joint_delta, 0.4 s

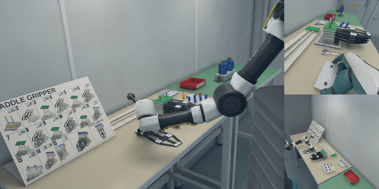R joints 27 3 51 -44 -87 147, 498 -403 863, 37 -33 -87, -67 -74 0, 57, tips 17 -2 124, 15 97 126, 7 44 68, -10 41 61, -21 40 55. Torso joints 463. Base. Camera 409 631 1394, 9 -94 -33, -100 -7 -7

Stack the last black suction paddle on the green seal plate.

R497501515502491490485t500534499i501469500m500500495r500501495l500501497 B500500500
